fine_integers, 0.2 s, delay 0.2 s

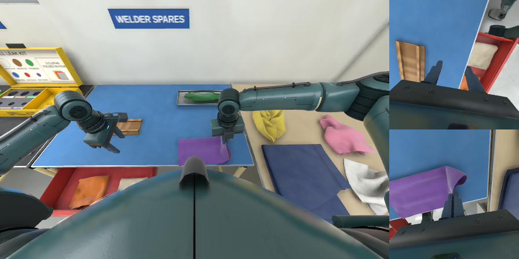R 405 -129 881, 0 -13 -99, 5 -99 13, 2. L 376 295 908, 9 -5 -99, -100 0 -9, 55. Base. Head 0 52. Camera 105 0 1336, 62 0 -78, 0 -100 0
40530,-12909,88101,30080,753,24,226,37563,29475,90814,-21983,22005,-1614,5454,0,0,0,-10,9015

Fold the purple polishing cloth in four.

40314,-7688,89975,28087,714,72,0,37566,29472,90810,-21985,22008,-1620,5454,11,-2,0,-3,9012
